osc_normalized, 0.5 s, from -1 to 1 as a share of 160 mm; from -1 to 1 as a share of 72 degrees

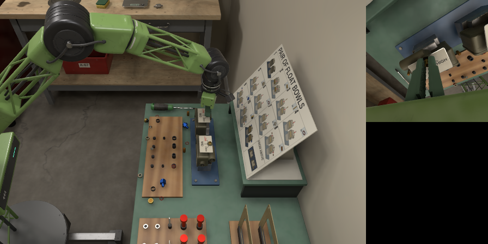R 1000 41 1014, -2 -4 -100, -44 -90 4, 8. Base. Camera 741 -721 1866, 14 65 -75, 98 -20 1

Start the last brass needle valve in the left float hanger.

[-0.003, -0.003, 0.000, -0.009, -0.028, -0.613, 1.00, 0.000, 0.000, 0.000]
